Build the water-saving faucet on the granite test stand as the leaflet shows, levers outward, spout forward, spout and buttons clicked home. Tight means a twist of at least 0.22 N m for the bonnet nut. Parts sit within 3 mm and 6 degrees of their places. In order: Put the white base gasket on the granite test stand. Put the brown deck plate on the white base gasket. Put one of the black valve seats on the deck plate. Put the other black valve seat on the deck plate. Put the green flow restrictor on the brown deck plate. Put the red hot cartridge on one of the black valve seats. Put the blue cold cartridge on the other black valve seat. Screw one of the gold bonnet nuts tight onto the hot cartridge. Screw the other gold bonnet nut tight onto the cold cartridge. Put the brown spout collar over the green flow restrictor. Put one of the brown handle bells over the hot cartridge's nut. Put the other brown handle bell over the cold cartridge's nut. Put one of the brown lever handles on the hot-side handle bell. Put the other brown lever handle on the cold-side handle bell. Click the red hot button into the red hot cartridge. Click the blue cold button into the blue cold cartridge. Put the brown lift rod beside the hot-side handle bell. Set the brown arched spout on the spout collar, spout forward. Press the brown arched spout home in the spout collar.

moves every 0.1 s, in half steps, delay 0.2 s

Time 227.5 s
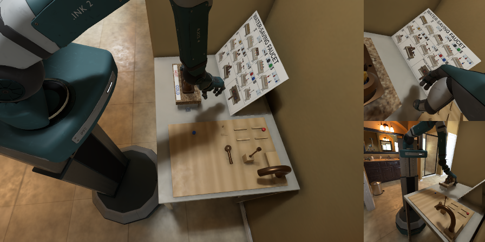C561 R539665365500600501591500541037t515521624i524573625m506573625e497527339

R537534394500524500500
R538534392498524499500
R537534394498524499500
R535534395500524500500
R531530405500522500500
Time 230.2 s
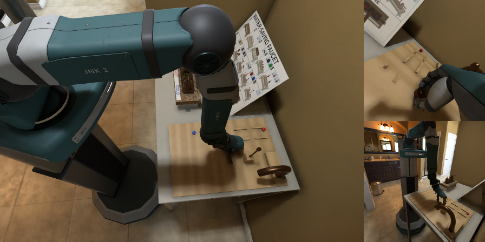C561 R556687317500600500600500504026t515526624i524567625m506567625e510548311

Rt500498500i500500499m500496500
Rm500496500
Ri500501500m500495500
Rt501506499i499497500m500499499
Rt501511498i499494499m500497498
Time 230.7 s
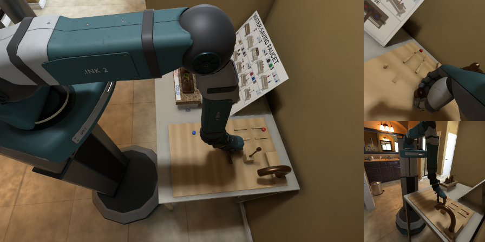C561 R556687317500600500600500504023t515525624i524565625m506561626e510548311

Rt501508499i499496499m500499499
R500486500t500507499i500495499m500498499
R500464500t500508498m500497498
R494440508500498500500t501509498i499494498m500496498
R486426522500496500500t501510497i499493498m500495498
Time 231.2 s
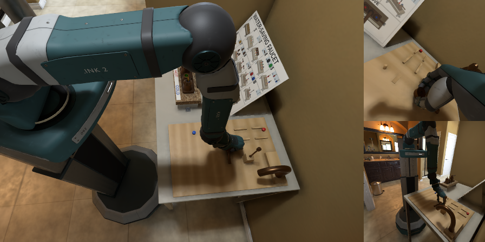C561 R556686317500600500600500504019t515528624i524563625m506561625e510547311

R475422539500492500500t501510498
R464430554500486500500t501512497i499493498
R456438570500482500500t501513497i498492498m500495498
R449448581500480500500t502515496i498491498m500494498
R445456590500478500500
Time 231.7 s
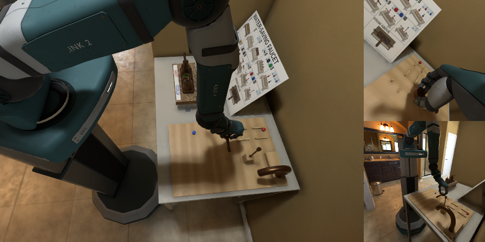C561 R550668325500600500599500511018t515528624i524563625m506560624e505530315

R441464595499476502500
R440466598501474503500
R439468600502474501500
R439468600502474501500
R439468600500472500500
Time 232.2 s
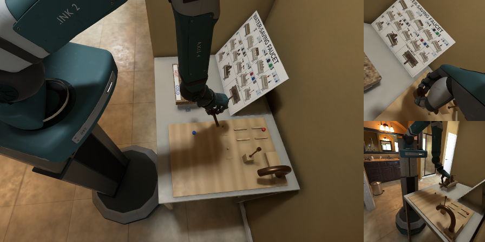C561 R536657348500600500595500532018t515529624i524563626m506560625e496518329

R439468600500472500500
R439470600500472500500
R439474596501474503500
R443480589501476503500
R455490572500480500500
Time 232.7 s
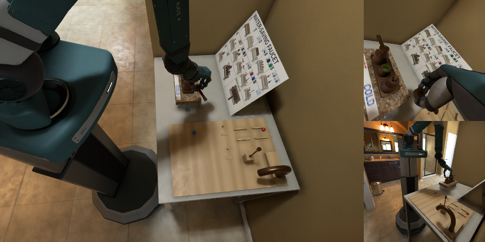C561 R520649372500600500584500554018t515529624i524563626m506560625e485511343

R470500550500486500500
R483506530502492501500
R491504516
hold
R497500501t501515496i499491497m500495499
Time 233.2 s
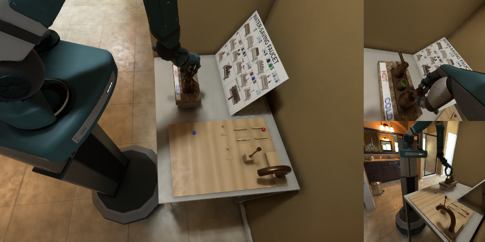C561 R512648386500600500577500564018t515529624i524563626m506560625e478509352

hold
hold
hold
hold
R502504496500500500500
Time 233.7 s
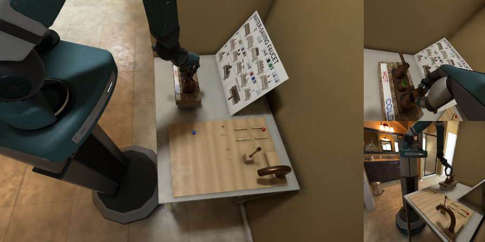C561 R512648386500600500577500564018t515529624i524562626m507560626e478510352

R504508495
R504518495
R502524496
R501526498500500500500
R500524500
R498514499
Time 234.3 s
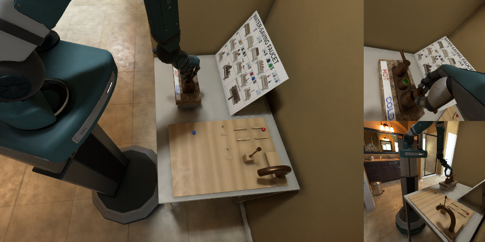C561 R512652386500600500577500564018t515529624i525563626m507561626e480514353

hold
hold
Rt501511497i498493498m499496498
Rt500504499i499498499m500499499
Rt500499500i500501500m500501500
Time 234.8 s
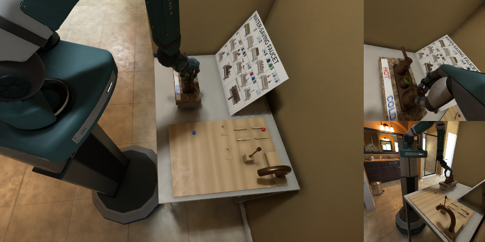C561 R512655386500600500577500564018t515529624i525563626m507561626e481515354

Rt500497500i500503500m501503500
R500500500t500495500i500504500m500505500
Rt500490500i500510500m500512500
Rt500495500i500507500m500510500
Rm500506499
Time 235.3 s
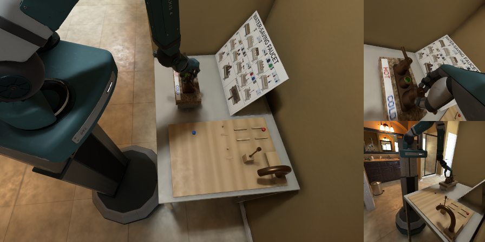C561 R512655386500600500577500564026t515525624i524567626m507565625e481515354

Ri500500499
Rm500499500
R502500496500502500500
R509502484500504500500
R517504470500508500500
R522504457500512500500
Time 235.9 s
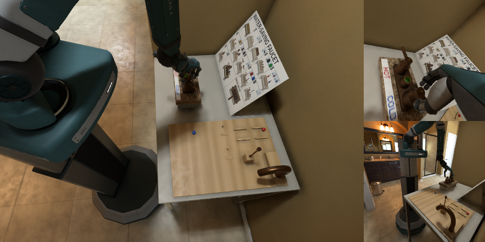C561 R512655385500600500577500564037t515521624i524572625m507573625e481515354

R518506451500512500500
R501504451500510500500
R486504455500506500500
R479502467500504500500
R479500478
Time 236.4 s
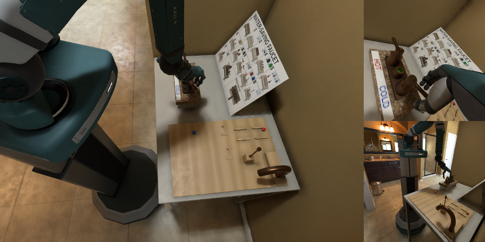C561 R515656374500600500583500556036t515521624i524572625m507572625e485516349

R488500488
R495500496
hold
hold
hold
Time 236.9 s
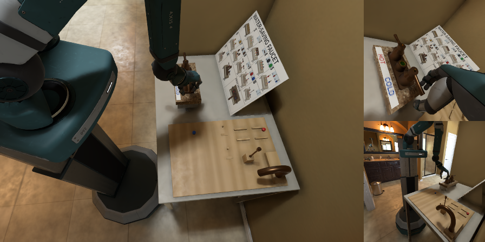C561 R512656371500600500583500555037t515521624i524572625m507572625e486516348

R500488500
R500476500
R500474500
R500480500
R501490498
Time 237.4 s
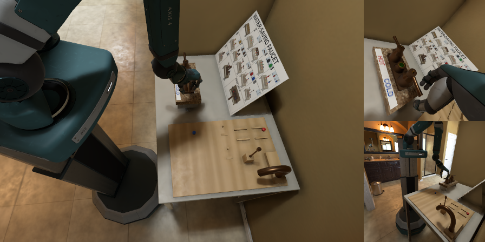C561 R512652371500600500583500556036t515521624i524572625m507572625e484512347

R500496500
hold
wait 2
Rt500497501i499505502m499496498
Rt500487502i497516503m498483487
Rt500476501i496526501m499474469
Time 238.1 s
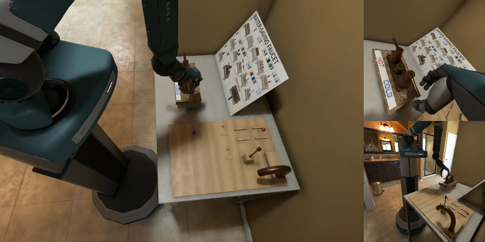C561 R512651371500600500583500556036t515521624i524572625m507572625e483511347

Rt500472498i495526497m500477460
Rt500479497i494517496m501488467
Ri495507497
Rm501499493
Rm500501495
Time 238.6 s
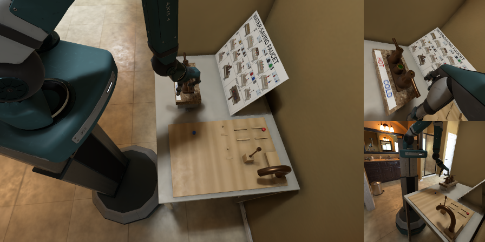C561 R512651371500600500583500556066t515492624i518603625m506543584e483511347

R503498497t500505501i499494500
R521494491500504500500t500511501i499489500m500501498
R544490484500510500500t500514501i500489500
R572496473500514500500t500512497i500489491
R594504467500518500500t500511492i501488484
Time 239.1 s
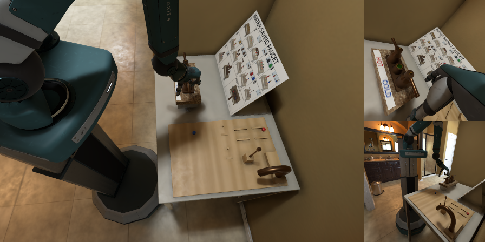C561 R513651370500600500584500555061t515493624i515595626m506544574e483510346

R604512463500520500500t501513484i501490484
R607516462500520500500t501510485i501491490
R606518459501518498500t501511490i501490497
R606518459501516498500t501511496i501491499
R606520459499514497500t501508499
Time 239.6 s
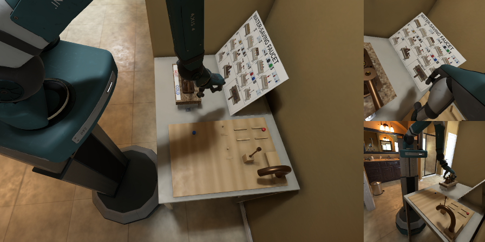C561 R536652363499600500591501541031t516514611i516577608m506544574e491514338

R606520459498514499500t500502499
R604520459500514500500
R604518459501514498500t500499500
R604522459501512498500t500501500
R603526461501510498500t500504499i501495498m500500499
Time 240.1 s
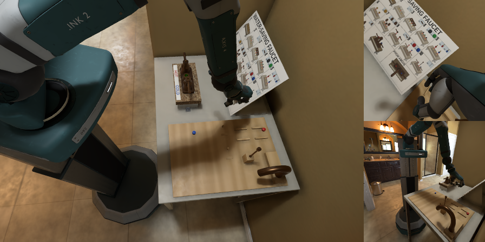C561 R563657353499600500596501528018t517523606i517568608m506544574e500525330

R602534464501510498500t500503500i500499500m500499500
R594544466501508498500t501505499i501496499m500500499
R585562468499508497500t500501500i499502501m500500501
R570576473501506498500
R550582480
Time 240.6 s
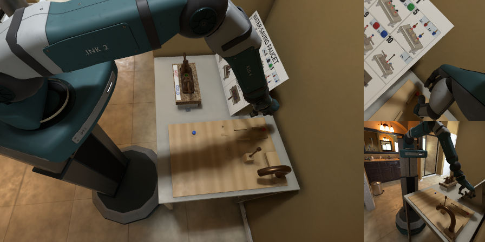C561 R589665344499600500598501519013t517527606i518566607m506543574e508544324

R529578488499502497500i500501500
R513562495
R503544499
R500522500501500498500
hold
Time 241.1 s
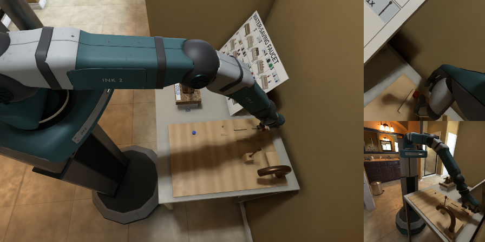C561 R601684340499600500599501516014t517527606i517567608m506544575e509572321

hold
hold
R500500500
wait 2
R502510501
R503518503
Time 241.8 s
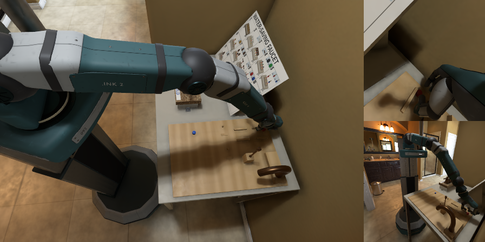C561 R601687340500600500599500515014t517527606i517568607m506544575e508575321

R501522503
R502516501
hold
R500502500
hold
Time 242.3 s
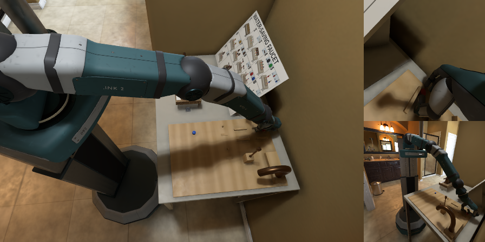C561 R601691340500600500599500516014t517527606i517568607m506544575e507581321

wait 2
Rt501504500i501495500
hold
Ri500495500
Rt500502500i500495500
Rt500502500i500495500
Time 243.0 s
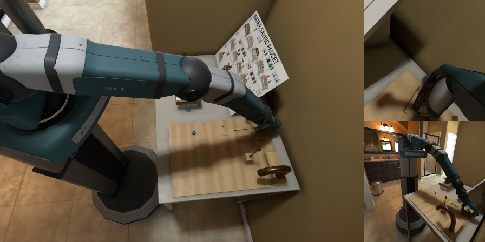C561 R601691340500600500599500516009t518530606i518563608m506544575e507582321

Rt500502500i501495500
Rt500503500i501495500
Rt500499500i500499499m500500499
Rt500502499i500498498m500500497
hold
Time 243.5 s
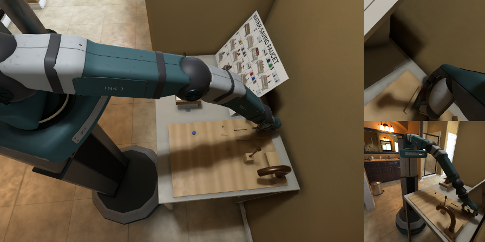C561 R601691340500600500599500515004t518532607i519558609m506544575e507582321

R500498500t501504499i501496499m500500497
R500478500m500500497
R498454499i501495498m500500497
R497430501m500500497
R493420501t499502498i500497498m500500497
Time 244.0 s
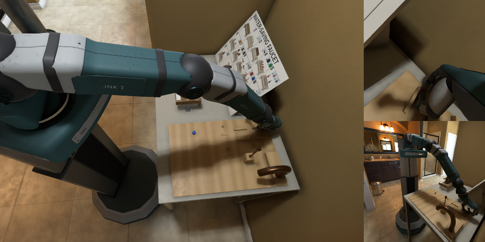C561 R601688340500600500599500516004t518533607i519559608m506544570e508579321

R490414504500498500500t499501499
R484412508
R473412513499498502500t500502498
R463414515499496502500i501496498
R450422522499494502500t500503498m500501499
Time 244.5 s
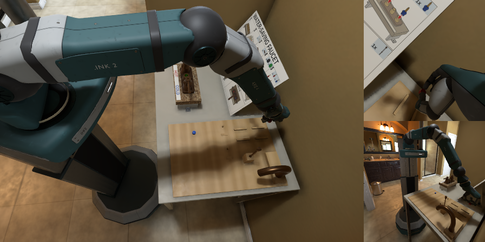C561 R598667341501600501599499516004t518532607i518559608m506544567e509555322

R436430528499494502500m500501498
R421446534499492502500
R408464540499490502500
R399484545499488502500
R398496548499488502500
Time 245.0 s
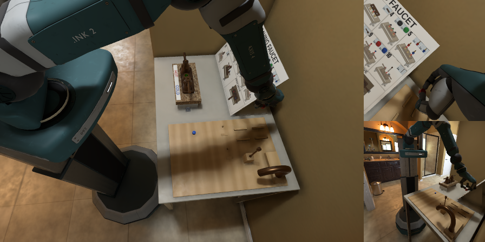C561 R583650348501600500598499522004t518533606i518559608m506545565e503530325

R399504551499486502500
R399504555499484502500
R403504561500482500500
R407504567500482500500
R411506573499480502500
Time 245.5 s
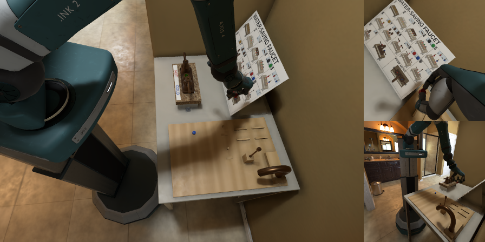C561 R557649360500600500594500534004t518533606i518559608m506545565e495518332

R414504577499478502500
R416504582499476502500
R419504585502476501500
R422504589502476501500
R426504590502476501500
